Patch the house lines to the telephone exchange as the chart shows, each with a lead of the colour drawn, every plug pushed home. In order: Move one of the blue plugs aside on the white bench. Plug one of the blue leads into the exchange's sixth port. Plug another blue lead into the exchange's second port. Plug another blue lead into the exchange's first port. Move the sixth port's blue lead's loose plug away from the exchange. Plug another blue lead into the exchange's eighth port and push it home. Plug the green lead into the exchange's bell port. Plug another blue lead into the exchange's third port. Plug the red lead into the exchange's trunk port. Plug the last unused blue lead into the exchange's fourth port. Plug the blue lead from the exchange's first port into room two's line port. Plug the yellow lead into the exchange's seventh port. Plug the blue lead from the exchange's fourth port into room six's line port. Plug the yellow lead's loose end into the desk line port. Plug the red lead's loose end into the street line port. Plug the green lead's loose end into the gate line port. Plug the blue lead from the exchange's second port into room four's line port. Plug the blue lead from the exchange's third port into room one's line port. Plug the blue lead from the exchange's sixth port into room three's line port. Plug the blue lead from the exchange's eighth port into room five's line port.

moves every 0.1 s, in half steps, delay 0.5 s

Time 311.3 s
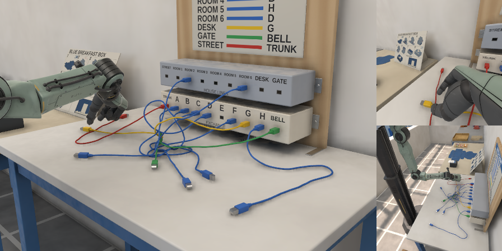C516 R424582557444577531550502587015t519532649i520580650m508552589r487548580e395539441

R498522500
R500512500
R498510498t499500500
hold
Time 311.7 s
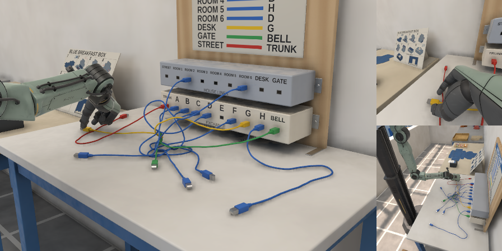C516 R418586560444577532552502585015t519532649i520580650m508552589r487548580e394539440

hold
Rt499504500i500496500
Rt499505500i500495500
Ri500494500
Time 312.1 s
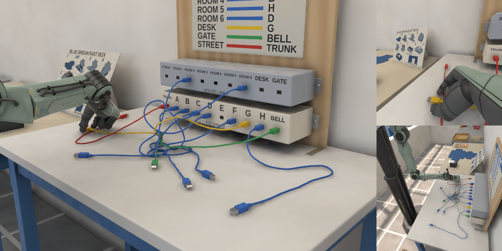C516 R418589560444576533553501585015t521532649i521580650m508552589r487548580e394539440

Rt498505500i500493500
Rt498505500i500492500
R494510497t499505499i501492499
Rt499506499i501491499
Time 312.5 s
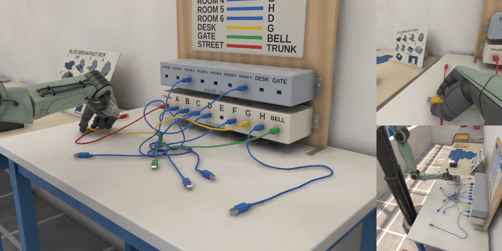C516 R418589560445576534553501585014t521533649i521579651m508552589r487548580e394539440

Rt498506499i501492499
Rt498504499i500494498
Rt499510497i501490496m500500497r500501497
Rt500516495i503485494m500500496r500500496
